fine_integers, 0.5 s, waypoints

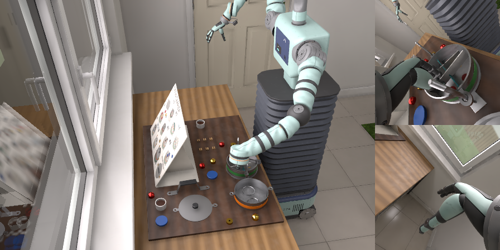R 333 -417 1059, 0 0 -100, 100 0 0, 81, tips 13 -10 103, 18 89 104, 3 90 105. L 415 460 851, -3 -7 -100, 8 99 -7, 0, tips 13 -34 105, 21 -45 106, 6 -44 106. Base. Camera 742 1561 1954, -8 -79 -61, -99 14 -4
33299,-41663,105880,-22184,-22195,12,8060,1260,-1033,10330,1784,8897,10428,338,8962,10529,41469,46036,85134,-1321,-31081,1137,0,1307,-3366,10497,2061,-4513,10587,610,-4418,10584,0,0,0

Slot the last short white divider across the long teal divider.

33276,-41654,105881,-22198,-22200,-12,8060,1258,-1031,10331,1784,8896,10429,337,8961,10529,41469,46036,84334,-1328,-31075,1131,0,1488,-3966,10295,1936,-4205,10416,562,-4101,10437,7,-34,-2
